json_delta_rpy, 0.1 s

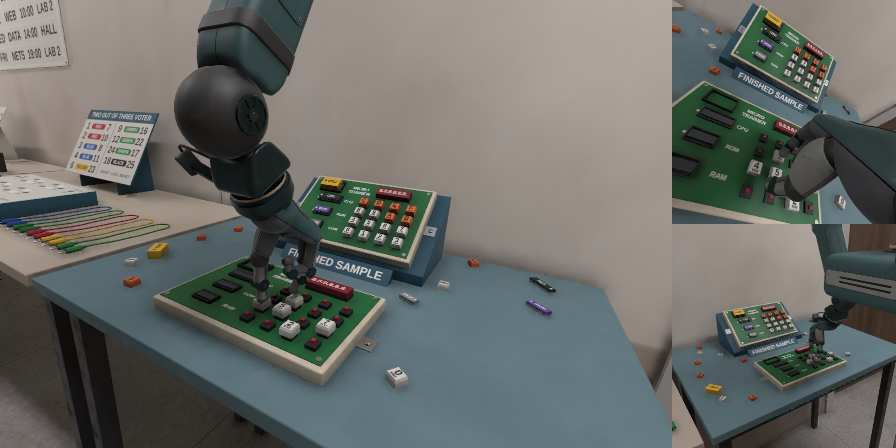R 362 13 61, -8 16 -98, 97 -24 -11, 21, tips 15 22 124, 15 72 125, 6 44 74. Base. Camera 63 -249 272, 82 50 -29, 53 -85 5

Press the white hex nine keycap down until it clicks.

{"arm": {"position": {"x": -0.6, "y": 0.1, "z": -4.9}}}
